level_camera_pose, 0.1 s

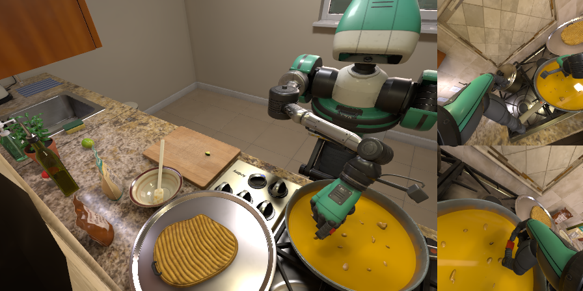R 227 545 315, -1 100 1, -85 0 -53, 9, tips 18 30 107, 18 63 108, 6 45 63, -10 43 56, -22 42 51. L 481 260 276, 0 100 0, 61 0 79, 96, tips 15 12 123, 21 -106 124, 4 -106 125, -13 -107 122, -28 -104 102. Camera 644, -5 62 78, 100 8 0
R557636329499600501415500447009t500500500i500500500m500500500r500500500l500500500 L620565319500600500561500579096t500500500i500500500m500500500r500500500l500500500

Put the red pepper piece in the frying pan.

R557640328499600500415500447000t500502497i501494497m500499500l501499501
